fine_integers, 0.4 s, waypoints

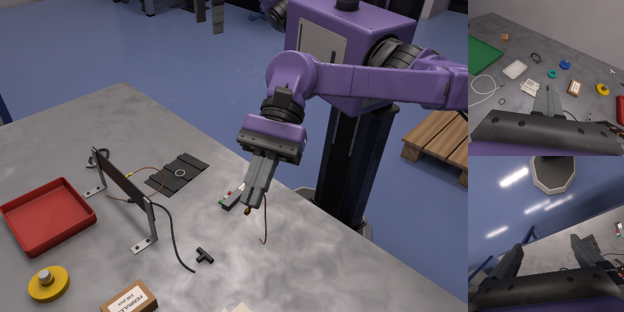R 392 -160 282, 0 0 -100, 0 100 0, 94. L 617 424 233, 67 47 -58, 57 -82 0, 4. Base. Camera 826 745 623, -38 -68 -63, -87 49 -1
39218,-16013,28173,17,31413,-2,9400,61662,42407,23289,-24506,-7697,-12653,372,0,0,0

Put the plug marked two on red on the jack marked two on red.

39247,-16044,28166,18,31412,5,9400,62986,34493,28404,-25319,-6408,-13032,16,1,-2,-3
